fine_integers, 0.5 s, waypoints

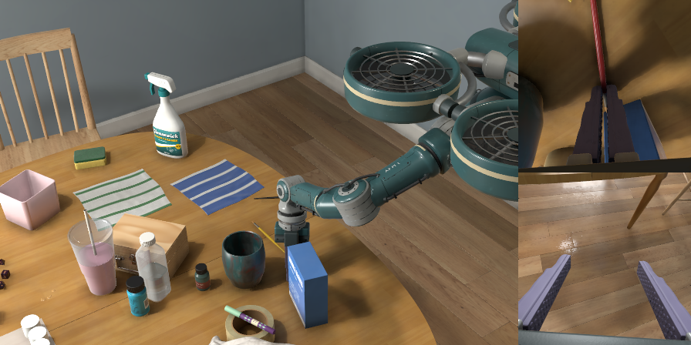R 308 -75 142, 34 63 -70, 92 -36 12, 80. L 219 481 17, -20 16 -97, -61 -79 0, 5. Camera -913 1193 1255, 72 -40 -57, -52 -85 -5
30768,-7481,14162,-21302,-15272,-9855,8000,21916,48127,1665,-28733,9775,3707,495

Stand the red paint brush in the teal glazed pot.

30772,-7472,14185,-21302,-15272,-9857,8000,24087,52269,18467,-23013,11693,6993,0
